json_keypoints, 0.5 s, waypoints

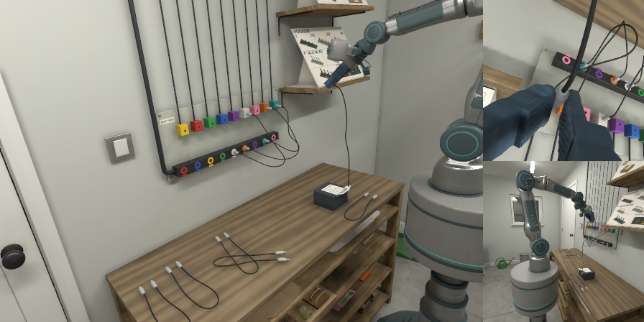R 506 32 553, 70 8 -71, -11 99 0, 10. Base. Camera -103 1182 716, 67 -66 -35, -72 -68 -9
{"arm": {"points": [422.0, 22.3, 637.6, 508.0, 17.3, 552.8, 504.7, 46.8, 552.8]}, "base": [0.0, 0.0, 0.000]}

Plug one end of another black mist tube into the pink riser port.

{"arm": {"points": [423.6, 67.3, 647.9, 510.2, 56.4, 564.9, 510.5, 76.4, 564.9]}, "base": [0.2, 0.0, 0.000]}
